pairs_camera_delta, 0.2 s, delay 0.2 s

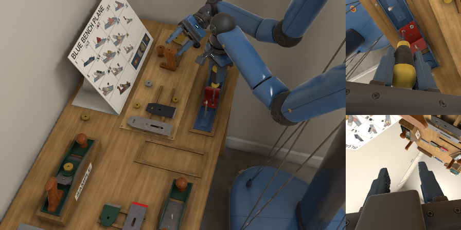R 6 -249 1567, -68 70 -22, 64 71 29, 50. L 149 -136 1470, 0 60 80, -53 -68 51, 30. Base. Camera 1269, 0 -60 -80

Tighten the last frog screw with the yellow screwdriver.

R: position x=-1 y=+0 z=+0 | L: position x=+0 y=+4 z=+4 rotation rx=+0.1 ry=+8.1 rz=+10.6 grip=-29 | base forward=+0 left=+0 turn_left=+0.0
